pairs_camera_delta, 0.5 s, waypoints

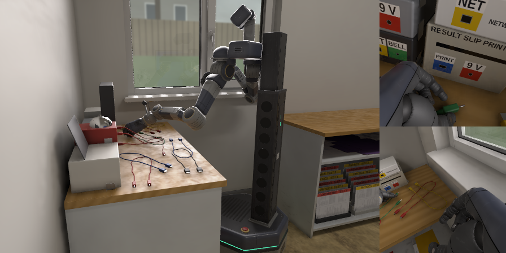R 110 -289 1765, -33 82 -48, -89 -10 44, 19, tips 15 23 125, 15 71 125, 6 43 74, -10 40 66, -21 39 59. L -371 39 1547, -52 54 66, 70 -17 69, 11, tips 15 -28 125, 15 -63 125, 6 -44 74, -10 -40 66, -22 -39 59. Base. Camera 1175, 0 -97 -23

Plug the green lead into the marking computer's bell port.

R: position x=+0 y=+0 z=+0 thumb thumb_x=+0 thumb_y=-1 thumb_z=+0 index index_x=+0 index_y=+0 index_z=+0 middle middle_x=+0 middle_y=+0 middle_z=+0 ring ring_x=+0 ring_y=+0 ring_z=+0 little little_x=+0 little_y=+0 little_z=+0 | L: position x=+1 y=+2 z=+1 rotation rx=-0.5 ry=-0.4 rz=-0.2 grip=-10 thumb thumb_x=+0 thumb_y=-8 thumb_z=+0 index index_x=+1 index_y=+5 index_z=+0 middle middle_x=+0 middle_y=+0 middle_z=+0 ring ring_x=+0 ring_y=+0 ring_z=+0 little little_x=+0 little_y=+0 little_z=+0 | base forward=+0 left=+0 turn_left=+0.0
